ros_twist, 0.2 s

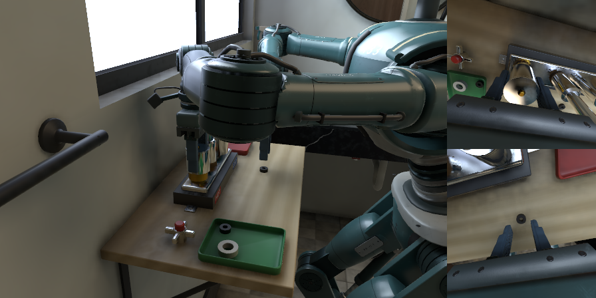R 323 -32 54, -1 0 -100, 1 -100 0, 36. L 444 145 92, -1 0 -100, 1 -100 0, 50. Base. Camera 229 762 392, 23 -89 -38, -97 -26 1

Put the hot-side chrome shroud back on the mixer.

right_twist: {linear: {x: 0.000, y: 0.000, z: 0.000}, angular: {x: 0.00, y: 0.00, z: 0.00}}
right_gripper: {position: 0.036}
left_twist: {linear: {x: 0.000, y: 0.000, z: 0.000}, angular: {x: 0.00, y: 0.00, z: 0.00}}
left_gripper: {position: 0.041}
cmd_vel: {linear: {x: 0.000, y: 0.000}, angular: {z: 0.00}}
